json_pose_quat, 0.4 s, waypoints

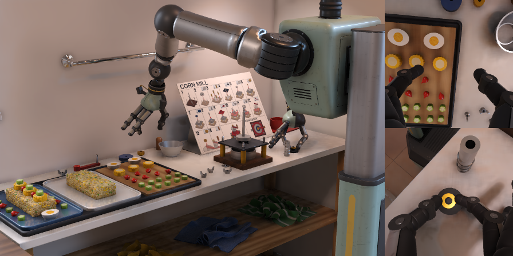R 435 -411 25, -34 49 -80, 80 61 3, 17, tips 0 -19 145, 23 90 139, 0 16 147, -23 89 140. L 695 125 155, 27 -3 -96, -11 -99 0, 73, tips 0 46 145, 23 -102 129, 0 -45 146, -23 -103 129. Base. Camera -925 1640 748, 66 -71 -26, -73 -68 0
{"right": {"position": [0.435, -0.411, 0.025], "rotation": [0.275, -0.418, -0.853, -0.150], "gripper": 0.017, "thumb": [0.000, -0.019, 0.145], "index": [0.023, 0.090, 0.139], "middle": [0.000, 0.016, 0.147], "ring": [-0.023, 0.089, 0.140]}, "left": {"position": [0.695, 0.125, 0.155], "rotation": [0.010, 0.989, -0.055, 0.135], "gripper": 0.073, "thumb": [0.000, 0.046, 0.145], "index": [0.023, -0.102, 0.129], "middle": [0.000, -0.045, 0.146], "ring": [-0.023, -0.103, 0.129]}, "base": [0.000, 0.000, 0.000]}

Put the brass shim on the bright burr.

{"right": {"position": [0.435, -0.412, 0.030], "gripper": 0.002, "thumb": [0.000, -0.014, 0.144], "index": [0.023, 0.089, 0.139], "middle": [0.000, 0.009, 0.145], "ring": [-0.023, 0.093, 0.137]}, "left": {"index": [0.023, -0.102, 0.130], "middle": [0.000, -0.044, 0.146]}}
